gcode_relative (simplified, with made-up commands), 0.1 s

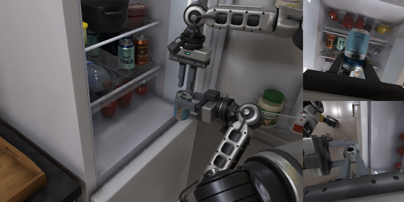R 474 65 105, -5 5 -100, 79 62 0, 18. L 463 70 60, 86 47 -17, -48 88 0, 49. Camera -142 452 521, 76 -34 -56, -38 -92 5

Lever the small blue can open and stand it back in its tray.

T1 G91 G1 X-5.0 Y4.7 Z8.1 A-0.8 B-0.6 C0.2 S19.1
T2 G91 G1 X0.0 Y0.0 Z0.0 A0.0 B0.0 C0.0 S45.5
